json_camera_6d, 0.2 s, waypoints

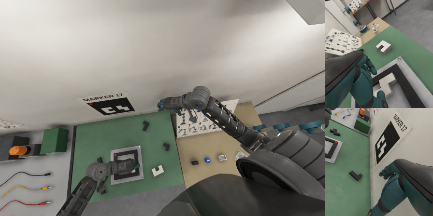R 41 20 650, 0 37 93, -96 -24 10, 96, tips 15 -12 123, 21 106 124, 4 106 125, -13 107 122. L -193 358 723, 0 37 93, -98 18 -7, 27, tips 16 -18 107, 16 -76 108, 6 -44 74, -10 -40 66. Base. Head -34 69. Camera 840, 0 -36 -93
{"right": {"position": [0.041, 0.020, 0.650], "rotation": [-0.263, 0.898, -0.353, -0.965, -0.245, 0.098], "gripper": 0.096, "thumb": [0.015, -0.012, 0.123], "index": [0.021, 0.106, 0.124], "middle": [0.004, 0.106, 0.125], "ring": [-0.013, 0.107, 0.122]}, "left": {"position": [-0.193, 0.358, 0.723], "rotation": [0.191, 0.910, -0.368, -0.982, 0.179, -0.067], "gripper": 0.027, "thumb": [0.016, -0.018, 0.107], "index": [0.016, -0.076, 0.108], "middle": [0.006, -0.044, 0.074], "ring": [-0.010, -0.040, 0.066]}, "base": [0.000, 0.000, 0.000], "head": [-0.600, 1.201]}

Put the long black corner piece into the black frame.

{"right": {"position": [0.041, 0.020, 0.650], "rotation": [-0.263, 0.898, -0.353, -0.965, -0.245, 0.098], "gripper": 0.096, "thumb": [0.015, -0.012, 0.123], "index": [0.021, 0.106, 0.124], "middle": [0.004, 0.106, 0.125], "ring": [-0.013, 0.107, 0.122]}, "left": {"position": [-0.183, 0.339, 0.730], "rotation": [0.268, 0.893, -0.362, -0.964, 0.250, -0.095], "gripper": 0.021, "thumb": [0.017, -0.022, 0.107], "index": [0.017, -0.071, 0.108], "middle": [0.006, -0.044, 0.073], "ring": [-0.010, -0.040, 0.065]}, "base": [0.000, 0.000, 0.001], "head": [-0.607, 1.188]}
